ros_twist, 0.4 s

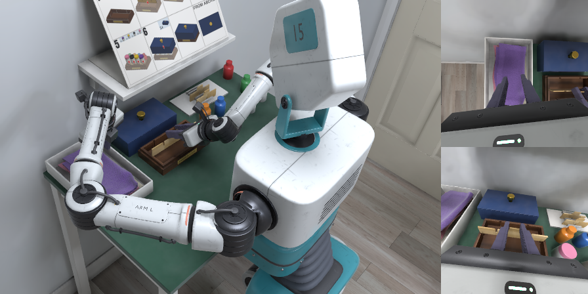R 547 -106 87, 81 -3 -58, -5 -100 -1, 30. L 602 150 142, 30 -12 -95, 10 -98 15, 37. Base. Camera -263 754 1194, 41 -58 -70, -76 -64 8

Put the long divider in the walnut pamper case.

right_twist: {linear: {x: -0.001, y: 0.000, z: -0.013}, angular: {x: 0.00, y: 0.00, z: 0.00}}
right_gripper: {position: 0.021}
left_twist: {linear: {x: 0.000, y: 0.000, z: 0.000}, angular: {x: 0.00, y: 0.00, z: 0.00}}
left_gripper: {position: 0.037}
cmd_vel: {linear: {x: 0.000, y: 0.000}, angular: {z: 0.000}}
